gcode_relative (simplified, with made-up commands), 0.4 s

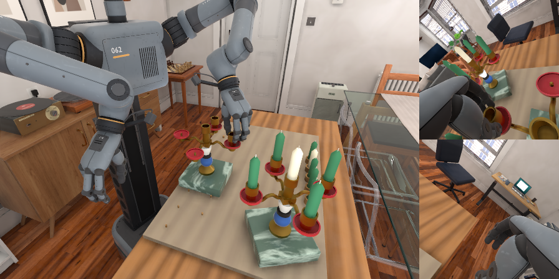R 417 -300 179, 0 0 -100, 37 -93 0, 49, tips 16 14 123, 27 80 125, 6 80 124, -13 40 67. L 526 45 216, 1 1 -100, -93 37 -1, 26, tips 20 -25 124, 26 -69 125, 6 -67 124, -14 -43 57. Base. Camera 868 -442 567, -57 63 -53, 75 67 -1

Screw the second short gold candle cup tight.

T1 G91 G1 X0.0 Y0.0 Z0.0 A0.0 B0.0 C0.0 S49.5
T2 G91 G1 X1.6 Y0.0 Z0.0 A-0.6 B0.2 C37.9 S32.2
T2 M100 (thumb) -2.1 1.2 0.0
T2 M100 (index) 0.1 -2.8 0.0
T2 M100 (middle) 0.0 -2.5 0.0
T2 M100 (ring) -0.1 1.1 5.0
M100 (base) 0.1 0.0 0.0
